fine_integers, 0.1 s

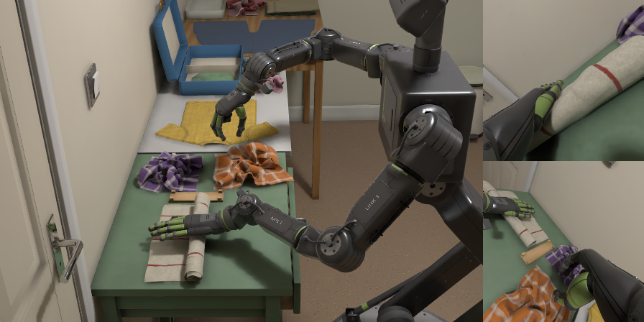R 517 -225 934, 1 0 -100, 94 34 1, 35, tips 15 22 124, 24 71 125, 6 72 125, -10 40 66, -21 39 60. L 630 88 758, 46 0 -89, -89 0 -46, 28, tips 52 -104 77, 27 -141 100, 4 -153 102, -18 -145 97, -40 -123 85. Base. Camera 398 1498 1828, 4 -87 -50, -100 -3 -3
51661,-22526,93368,17965,25628,69,3463,1531,2198,12421,2361,7147,12537,648,7174,12529,-981,4010,6612,-2120,3888,5968,62995,8780,75793,-19588,19519,-4683,2839,5191,-10390,7680,2678,-14128,9985,421,-15330,10190,-1772,-14488,9724,-4011,-12252,8546,0,0,0

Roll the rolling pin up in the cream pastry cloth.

51735,-22509,93337,17967,25634,65,3446,1520,2144,12422,2364,7210,12554,653,7199,12516,-988,4015,6588,-2135,3935,5927,66409,8877,75470,-19517,19482,-4615,2952,5469,-10277,7681,2727,-14378,9611,432,-15323,10192,-1777,-14424,9783,-4011,-12209,8581,-8,18,-3
